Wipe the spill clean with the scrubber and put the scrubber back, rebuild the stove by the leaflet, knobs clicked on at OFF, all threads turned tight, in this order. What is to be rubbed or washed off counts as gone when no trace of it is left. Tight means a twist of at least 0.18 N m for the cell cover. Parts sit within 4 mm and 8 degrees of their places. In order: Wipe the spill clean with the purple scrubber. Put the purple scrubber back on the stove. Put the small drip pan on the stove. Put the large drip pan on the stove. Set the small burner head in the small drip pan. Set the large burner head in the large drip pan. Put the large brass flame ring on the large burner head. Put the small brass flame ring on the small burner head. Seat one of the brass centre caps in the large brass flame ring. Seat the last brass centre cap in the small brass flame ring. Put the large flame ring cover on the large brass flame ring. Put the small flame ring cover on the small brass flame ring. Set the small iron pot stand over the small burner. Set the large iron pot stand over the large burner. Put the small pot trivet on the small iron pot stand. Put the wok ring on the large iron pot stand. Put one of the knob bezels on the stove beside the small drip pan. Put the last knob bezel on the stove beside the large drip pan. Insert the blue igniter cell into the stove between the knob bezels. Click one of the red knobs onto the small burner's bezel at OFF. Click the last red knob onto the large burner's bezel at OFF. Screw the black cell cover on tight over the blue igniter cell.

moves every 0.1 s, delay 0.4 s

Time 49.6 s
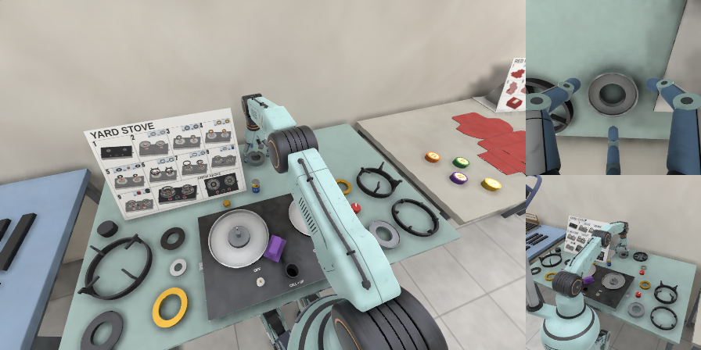C550 R490659419500600500401500517104t500440647i552530647m448530647e518580338 E472549

R501513501
R500515501
R500511500
R500506500
hold
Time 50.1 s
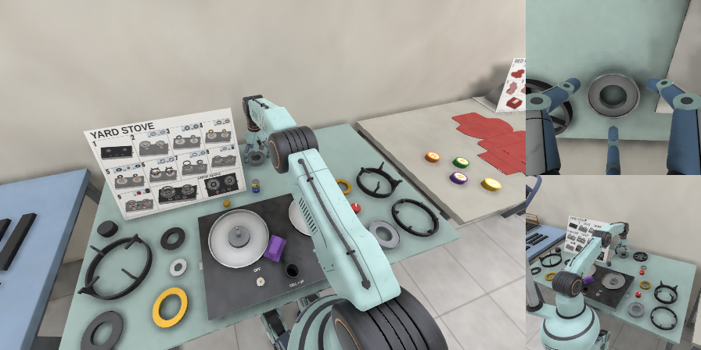C550 R490661419499600500401500517104t500440647i552530647m448530647e518581339 E472549

R500501500
hold
hold
Rt500506500i495497500m505497500
Rt500512500i490494500m510494500
